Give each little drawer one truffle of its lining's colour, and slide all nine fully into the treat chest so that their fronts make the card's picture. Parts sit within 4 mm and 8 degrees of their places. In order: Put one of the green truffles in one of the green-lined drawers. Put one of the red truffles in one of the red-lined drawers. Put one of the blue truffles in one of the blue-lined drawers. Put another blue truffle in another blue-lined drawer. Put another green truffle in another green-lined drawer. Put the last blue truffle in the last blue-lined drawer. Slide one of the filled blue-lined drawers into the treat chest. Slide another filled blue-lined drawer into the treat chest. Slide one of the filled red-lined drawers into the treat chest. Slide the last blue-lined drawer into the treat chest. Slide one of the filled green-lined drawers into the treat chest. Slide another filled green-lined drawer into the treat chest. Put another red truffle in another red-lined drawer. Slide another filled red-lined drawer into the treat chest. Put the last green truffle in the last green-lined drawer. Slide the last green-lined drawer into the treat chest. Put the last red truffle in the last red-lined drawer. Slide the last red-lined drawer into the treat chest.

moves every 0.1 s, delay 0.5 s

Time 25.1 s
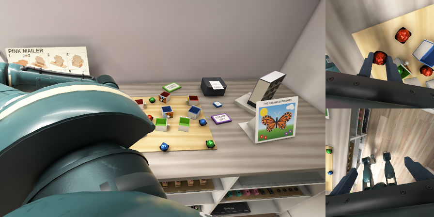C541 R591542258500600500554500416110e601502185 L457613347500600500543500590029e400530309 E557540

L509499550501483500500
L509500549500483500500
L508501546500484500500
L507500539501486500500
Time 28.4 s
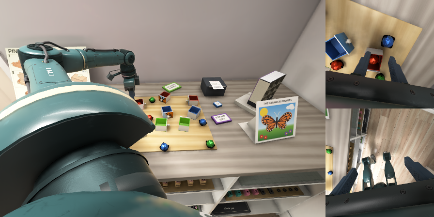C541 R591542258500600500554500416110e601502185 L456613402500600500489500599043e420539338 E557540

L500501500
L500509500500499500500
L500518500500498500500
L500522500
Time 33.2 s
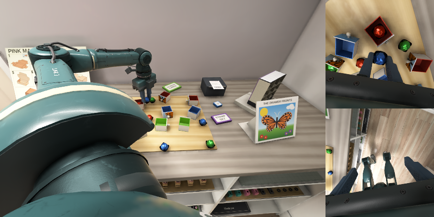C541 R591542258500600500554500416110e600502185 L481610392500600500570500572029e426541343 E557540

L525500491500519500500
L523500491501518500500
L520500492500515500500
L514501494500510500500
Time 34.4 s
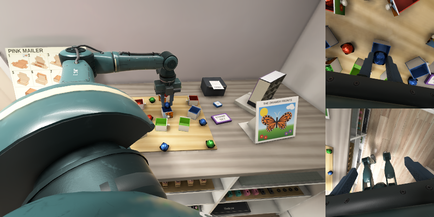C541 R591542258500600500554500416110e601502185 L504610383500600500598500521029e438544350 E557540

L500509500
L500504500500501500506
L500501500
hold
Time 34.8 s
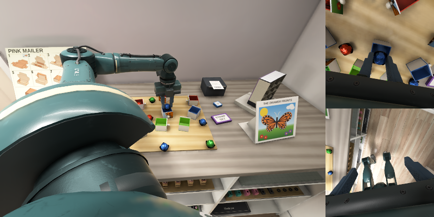C541 R591542258500600500554500416110e600502185 L504614383500600500598500521029e438545350 E557540

hold
L500500500500499500505
hold
hold
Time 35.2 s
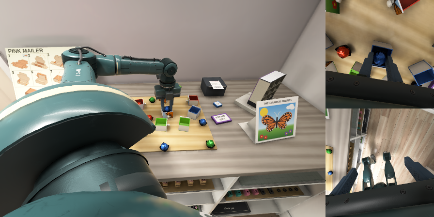C541 R591542258500600500554500416110e600502185 L504617383500600500598500520035e438545350 E557540

hold
L500494495500497500503
L500489488500492500500
L499490476500487500500
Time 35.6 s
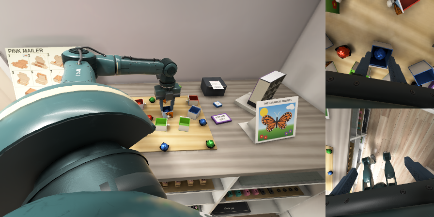C541 R591542258500600500554500416110e601502185 L504617383500600500598500521040e438545350 E557540

L497495466500484500500
L496499459500482500500
L497500458499482500500
L498501458499482500500
L497501458500482500500
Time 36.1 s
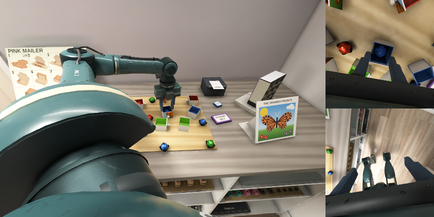C541 R591542258500600500554500416110e600502185 L504614380500600500596500528043e436544349 E557540

L497501457500482500500
L497500458500482500500
L497500458499482500500
L497500460499482500500
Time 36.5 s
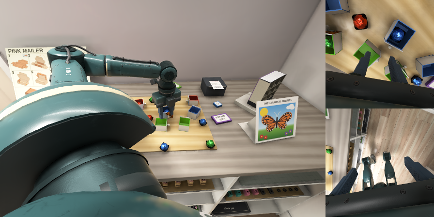C541 R591542258500600500554500416110e601502185 L502613361500600500584500554043e431542346 E557540

L498500467500485500500
L499500477500490500500
L499501488499495500500
L500501496499498500500
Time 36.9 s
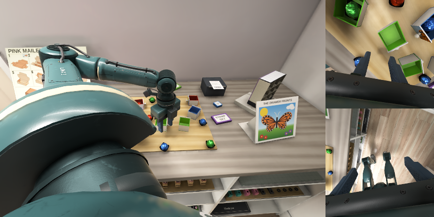C541 R591542258500600500554500416110e601502185 L501613346500600501570499571043e428541344 E557540

L500500499
hold
L500501500
L500509500
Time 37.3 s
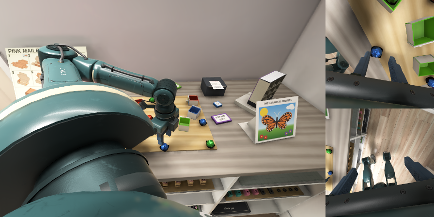C541 R591542258500600500554500416110e600502185 L500614333500600500556500583043e428541345 E557540

L500518499500501500500
L500521499
L500519499
L500512500
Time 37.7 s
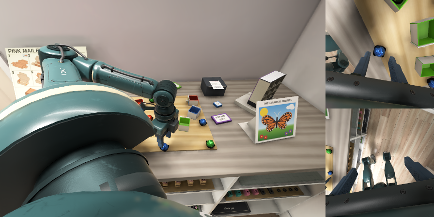C541 R591542258500600500554500416110e601502185 L500614333500600500555500583043e428541345 E557540

L500506500
hold
hold
L500500500500500500497
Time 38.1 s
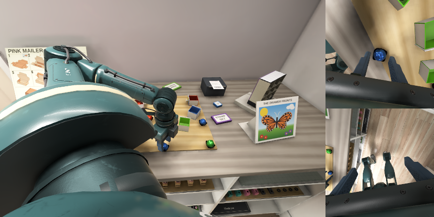C541 R591542258500600500554500416110e600502185 L500621332500600500556500583043e430543346 E557540

hold
L500500500500500500497
hold
L500500500500500500497
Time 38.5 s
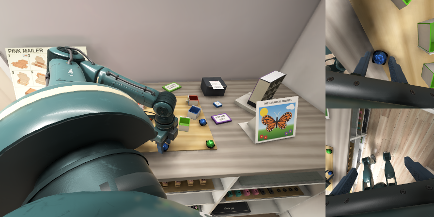C541 R591542258500600500554500416110e601502185 L500623332500600500556500583043e431543346 E557540

hold
L500500500500500500497
hold
L500500500500500500497
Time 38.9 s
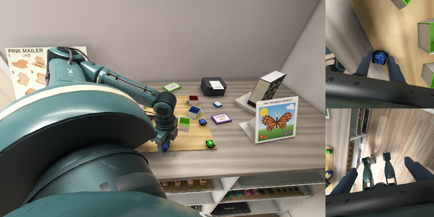C541 R591542258500600500554500416110e601502185 L500623332500600500556500583038e431543346 E557540

hold
L500500500500500500497
hold
L500500500500500500497
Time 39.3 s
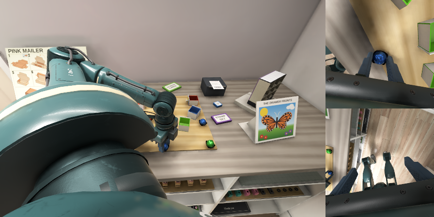C541 R591542258500600500554500416110e601502185 L500623332500600500556500583030e431543346 E557540

L500499500500500500497
L500499500500500500497
L500498501
L499491501500502500497
L497482503500504500500
L489476513500505500500
L480477524500505500500
L472482533500504500500
L469489537500504500500
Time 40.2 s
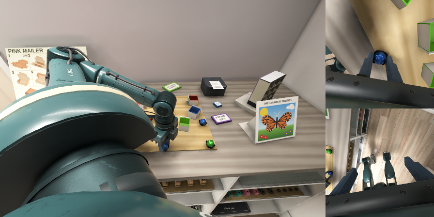C541 R591542258500600500554500416110e600502185 L500622332500600500556500583029e430543346 E557540

L467493539500503500500e478490477
L467495539500503500500
L467497539500503500500
L467498539500504500500
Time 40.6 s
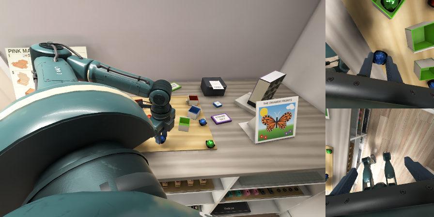C541 R591542258500600500554500416110e601502185 L495613339500600500562500579029e421537339 E557540

L468500538500504500500
L471500535501503500500
L477501528501502501500e498502498
L484500519
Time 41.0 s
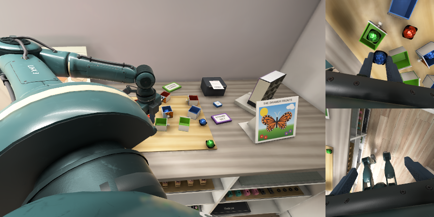C541 R591542258500600500554500416110e601502185 L481610355500600500565500576029e413533330 E557540

L492500510500501500500
hold
hold
hold
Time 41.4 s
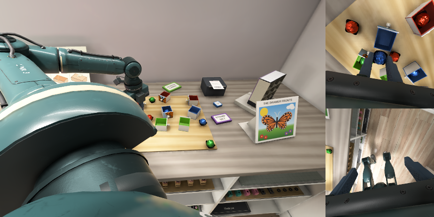C541 R591542258500600500554500416110e601502185 L468610371501600500568500573029e411532328 E557540

hold
L502507500
L503513500
L502516500
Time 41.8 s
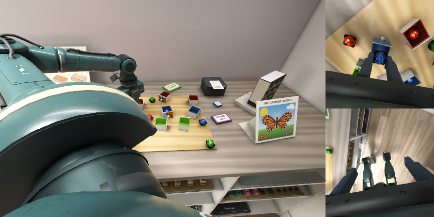C541 R591542258500600500554500416110e600502185 L465610374500600500569500572029e411532328 E557540

L500514500
L500509500
L501504501500500500506
hold
L500500500
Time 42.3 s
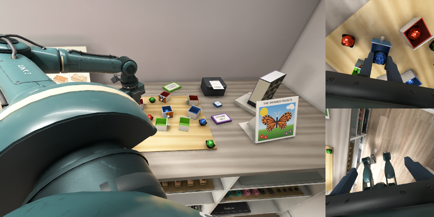C541 R591542258500600500554500416110e600502185 L466613374500600500569500572029e412532329 E557540

hold
L500500499500500500505
L500500500
hold
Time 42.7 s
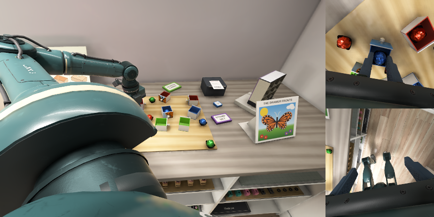C541 R591542258500600500554500416110e600502185 L466617375500600500569500572034e413533330 E557540

hold
hold
L498497500
L497495499500504500500
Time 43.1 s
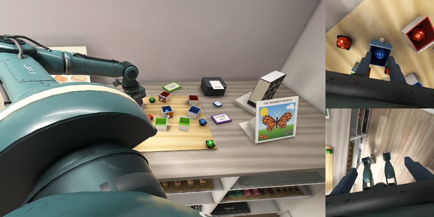C541 R591542258500600500554500416110e600502185 L466617374500600500569500572040e413533330 E557540

L498496499500522500500
L499498500500542500500
L500500501500552500500e498503499
L500500501501554500500
L500500500500555500500
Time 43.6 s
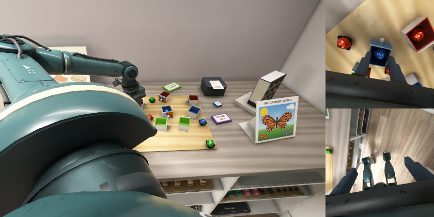C541 R591542258500600500554500416110e600502185 L466616374500600500571500571040e412532329 E557540

L499500499500555500500
L500500500500555500500
L500500500500551500500
L500500500500533500500e500503500
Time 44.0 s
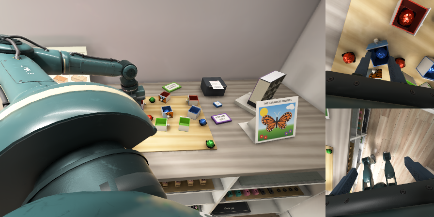C541 R591542258500600500554500416110e601502185 L466616374500600500599500512040e412533329 E557540

L500500500500513500500
hold
hold
L509496496500495500503
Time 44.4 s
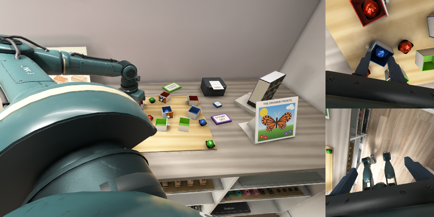C541 R591543258500600500554500416110e601502185 L465616374500600500580500439040e412533329 E557540

L521493491500491500500
L535495484500488500500
L545498480500486500500
L550500477500485500500
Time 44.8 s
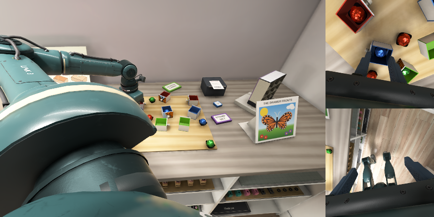C541 R591542258500600500554500416110e600502185 L465615374500600500572500431040e412533329 E557540

L551500477500485500500
L551500477500485500500
L551500477500485500500
L551501477500485500500
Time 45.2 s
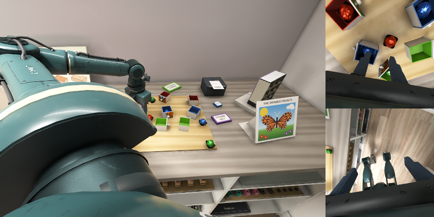C541 R591542258500600500554500416110e600502185 L478613369500600500582500443043e416535334 E557540

L551500477500485500500
L551500477500485500500
L550500477500485499500e546515518
L550500477500485499500e550512515
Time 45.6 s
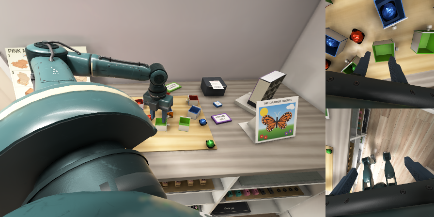C541 R591542258500600500554500416110e600502185 L499613359500600500592500462043e428541344 E557540

L550500478500485500500
L549500478499485500500
L546500479500486499500
L537500483500489499500
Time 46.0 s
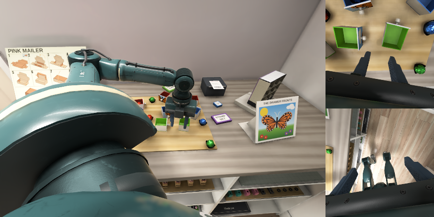C541 R591542258500600500554500416110e600502185 L520613349500600500598500482043e446549353 E557540

L526500488500493500500
L514500494500496500500
hold
hold
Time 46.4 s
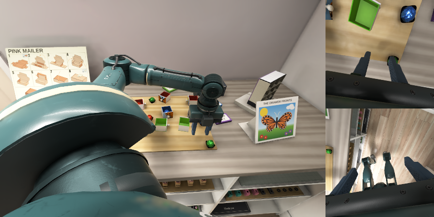C541 R591542258500600500554500416110e600502185 L541614340500600500600500503043e468554357 E557540

hold
hold
L499509499500498500500
L498518499500497500500
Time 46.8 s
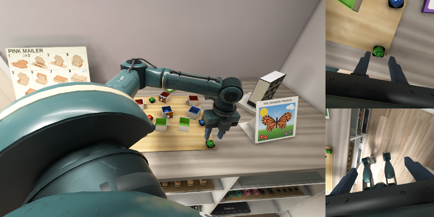C541 R591542258500600500554500416110e600502185 L548614337500600500599500510043e476556356 E557540

L498523499500497500500
L499520499
L500513499
L500506500
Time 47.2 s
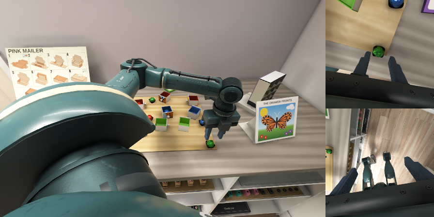C541 R591542258500600500554500416110e601502185 L548615337500600500599500511043e475556356 E557540

hold
hold
L500499500500500500497
hold
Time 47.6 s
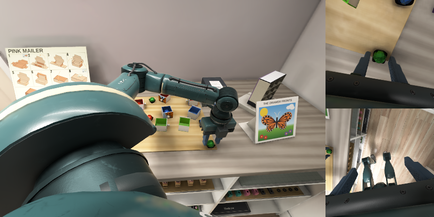C541 R591542258500600500554500416110e601502185 L547623336500600500599500514043e475559356 E557540

L500500500500500500497
hold
L500500500500500500497
hold
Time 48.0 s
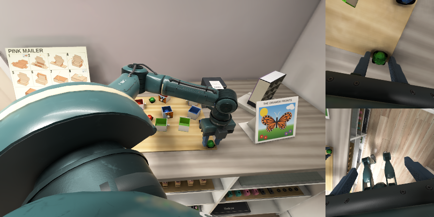C541 R591542258500600500554500416110e601502185 L547623336500600500599500514040e475559356 E557540

L500500500500500500497
hold
L500500500500500500497
hold
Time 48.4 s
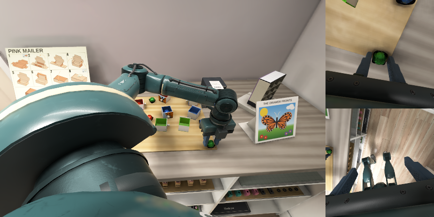C541 R591542258500600500554500416110e601502185 L547623336500600500599500514034e475559356 E557540

L500500500500500500497
L500500500500500500497
L500500500500500500497
L500500500500500500497
hold
L500498500500500500497
L499490501500502500500
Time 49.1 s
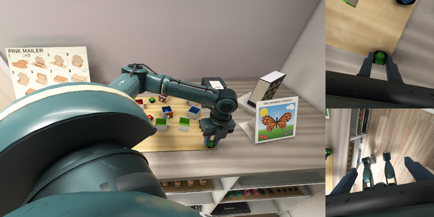C541 R591542258500600500554500416110e601502185 L547623336500600500599500514028e475559356 E557540

L496480504500505499500e493487503
L487474514500508500500
L478474525500511500500
L470480533500513500500
L466487537500513500500
L465494538500512500500
L467499536500512500500
